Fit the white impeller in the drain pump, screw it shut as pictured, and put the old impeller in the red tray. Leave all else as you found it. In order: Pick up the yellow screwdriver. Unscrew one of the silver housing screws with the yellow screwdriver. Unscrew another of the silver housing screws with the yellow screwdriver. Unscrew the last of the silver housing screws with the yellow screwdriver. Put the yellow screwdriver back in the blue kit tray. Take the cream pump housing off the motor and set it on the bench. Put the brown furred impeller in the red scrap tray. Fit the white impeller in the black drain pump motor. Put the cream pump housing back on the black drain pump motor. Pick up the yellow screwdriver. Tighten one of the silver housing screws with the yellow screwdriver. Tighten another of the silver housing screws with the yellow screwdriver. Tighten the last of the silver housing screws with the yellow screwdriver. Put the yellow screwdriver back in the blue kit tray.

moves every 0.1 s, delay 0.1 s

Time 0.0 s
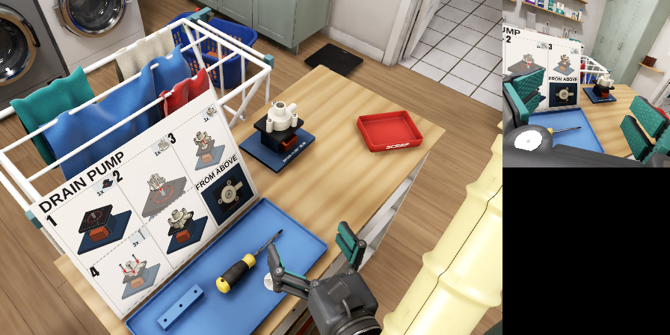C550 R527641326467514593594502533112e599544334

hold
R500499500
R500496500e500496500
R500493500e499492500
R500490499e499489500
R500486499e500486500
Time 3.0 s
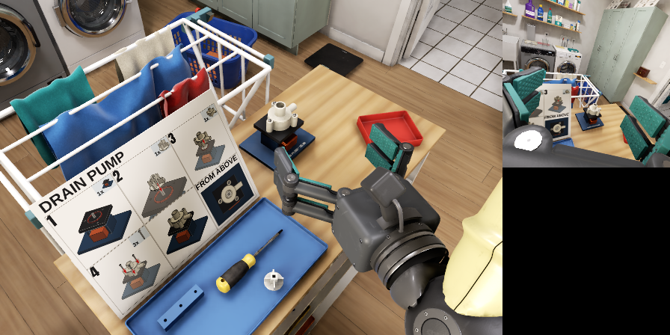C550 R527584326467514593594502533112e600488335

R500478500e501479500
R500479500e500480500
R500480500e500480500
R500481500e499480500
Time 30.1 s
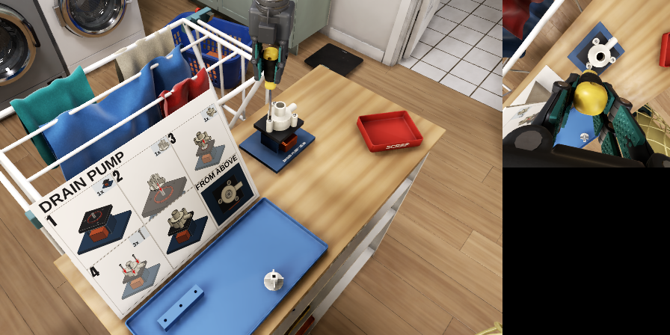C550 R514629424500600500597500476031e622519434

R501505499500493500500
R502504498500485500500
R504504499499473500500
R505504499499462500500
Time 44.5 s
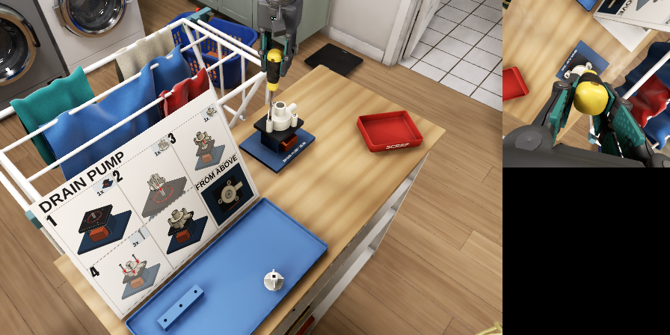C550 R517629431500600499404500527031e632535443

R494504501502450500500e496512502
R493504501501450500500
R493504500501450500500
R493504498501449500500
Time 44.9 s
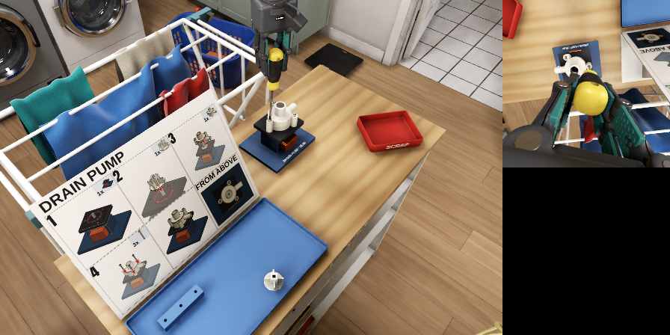C550 R514629432500600499412500453031e630539443

R494503496501448501500
R495502495501448501500
R496499495501455501500
R498496497500474501500
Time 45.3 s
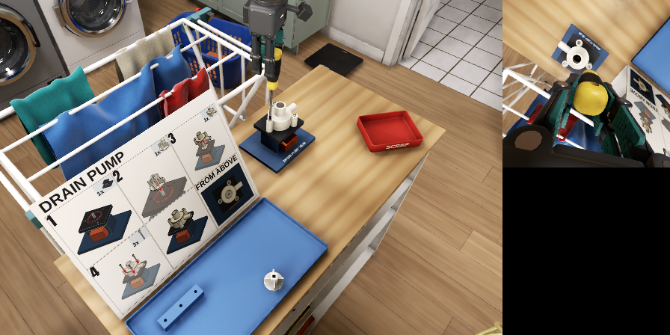C550 R512629430500600500470500405031e628541443

R500493500500498501500
R502494503501525501500
R504497504500544500500
R505500504500550500500
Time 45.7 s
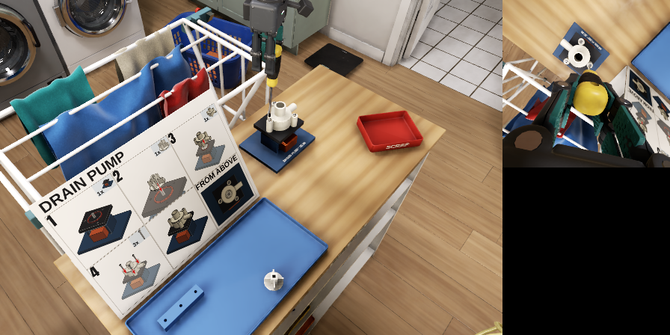C550 R512627430499600500458500409031e629540443

R506500504500550500500
R507500502500549500500e505495500
R508499500500550500500e507497501
R507499499500550500500e505494500
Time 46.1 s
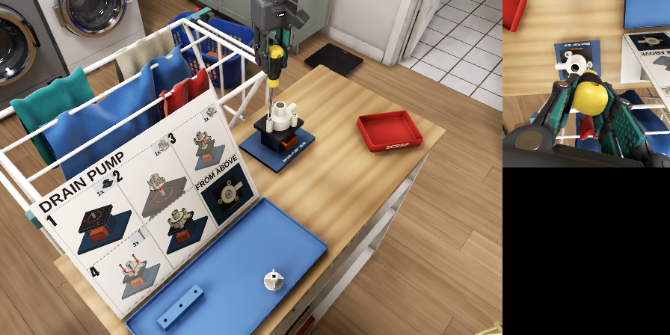C550 R515627432500600500407500464031e631537443

R506499498499550500500
R506500497499549500500
R506500496500550500500
R506500494500550500500
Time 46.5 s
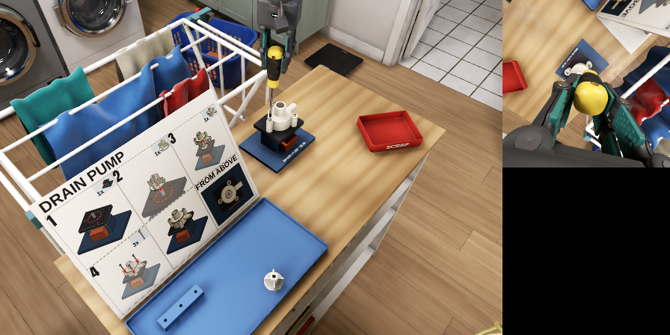C550 R518628431500600500408500539031e633534443

R504498493500549500500
R502499493500549500500
R501499492500550500500
R500500492500550500500
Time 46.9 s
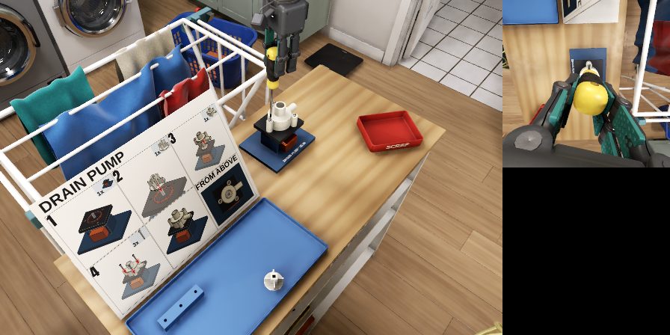C550 R520627429500600500460500592031e633530441

R499500492500550500500
R497499493500550500500
R496499493500549500500
R495499494500550501500
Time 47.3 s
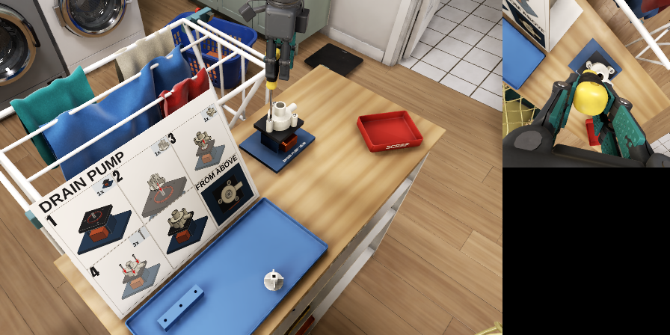C550 R519628426500600500535500594031e630525439

R494499495501552501500
R494499496500551500500
R493499497500551500500e485483487
R492499499500553500500e484480485
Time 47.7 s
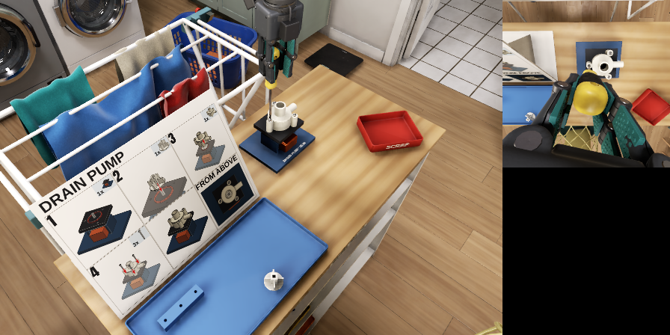C550 R517628424500600500591500541031e626519435

R492499501500553500500
R494499501500544500500
R497500501501522500500
R499499500501506500500
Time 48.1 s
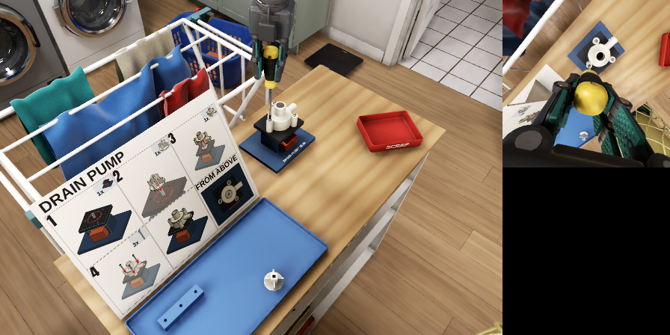C550 R514628424500600500596500473031e619512430

hold
hold
R501504499
R501509499500498500500
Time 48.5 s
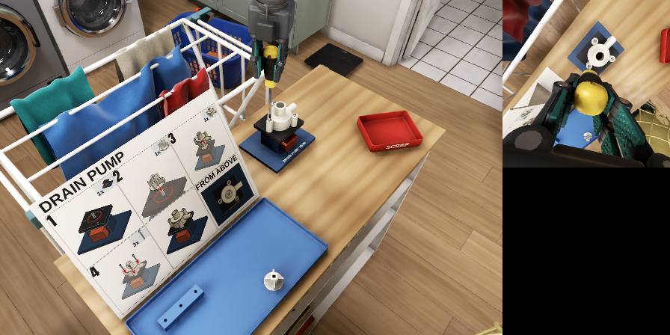C550 R514628424500600500596500472031e618511429

R501507499500493500500
R502504499499486500500
R504504499499473500500
R506504499499461500500e513517513
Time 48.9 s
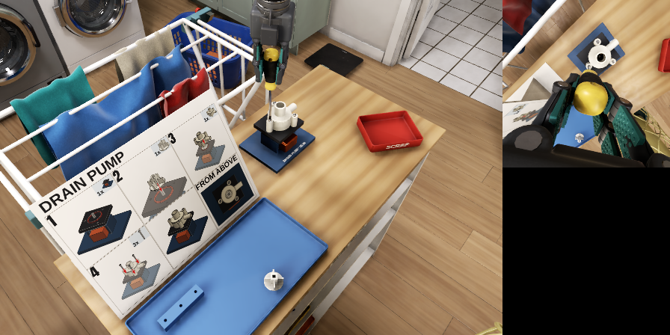C550 R514629424500600501599500488031e619512430

R507504500499454500500e516524517
R507504501499450499500e516524516
R507504502499448499500e514520513
R507504503499447499500e512517510
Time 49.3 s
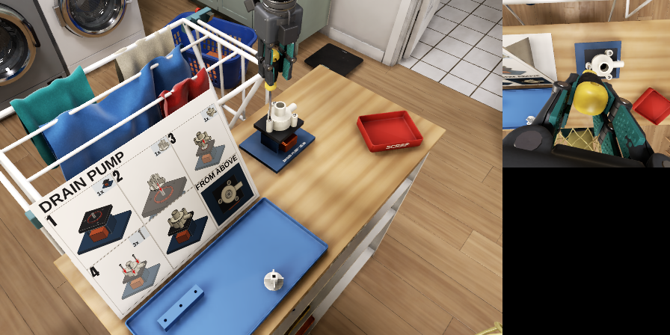C550 R517629424500600501583500556031e625519435

R506504505499448499500
R505504505499450499500
R504504506500450499500
R503504507500450499500
